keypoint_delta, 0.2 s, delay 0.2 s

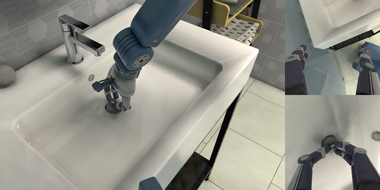R -83 550 516, -26 94 22, -52 -33 79, 11, tips 0 -14 144, 12 14 146, -12 13 146. L -13 375 88, -38 86 34, 87 21 44, 126, tips 0 75 145, 12 -74 147, -12 -74 147. Camera 580, 0 72 70, 100 1 0

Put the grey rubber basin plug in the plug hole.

R500505500494496508505503492t500504499i500496499m500497499 L500500500500500500500500500
